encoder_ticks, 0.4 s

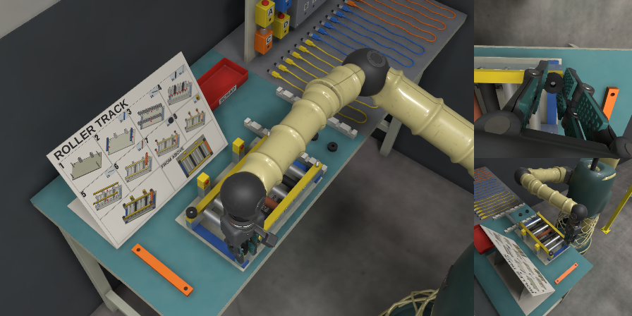R joints 107 10 93 92 -72 -95 -70, 651 200 82, 0 0 -100, 45 89 0, 23. Torso joints 405. Base. Camera 424 652 1151, 27 -51 -82, -88 -47 0
3271,2156,3102,3095,1226,971,1253,23,405,0,0,2048

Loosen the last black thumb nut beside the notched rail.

3232,2154,3147,3096,1189,931,707,14,405,0,0,2048
